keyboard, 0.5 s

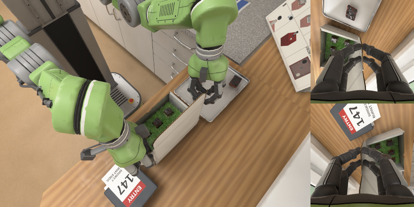R -51 470 66, 23 96 -14, -33 21 92, 0, tips 18 -9 146, 18 5 146, -18 7 147, -18 -6 147. L 129 471 239, 13 96 -24, 90 -22 -37, 0, tips 18 5 147, 18 -8 146, -18 -7 147, -18 6 146. Base. Camera 652, -4 91 42, 100 4 0

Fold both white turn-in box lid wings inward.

R> a7 f3 w17 i1 e20 l4 index 0 1 0 L> a16 f3 w8 k4 q20 j1
